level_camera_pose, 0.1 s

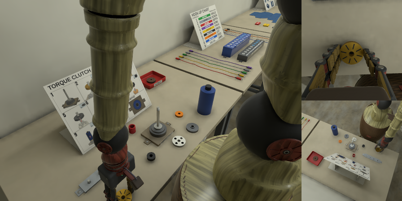R -100 616 318, 0 100 0, 66 0 75, 54. Base. Camera 638, -1 60 80, 100 2 0
R475654329500600500566500575054 B500500500

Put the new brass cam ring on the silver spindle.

R475652330500600500566500575046
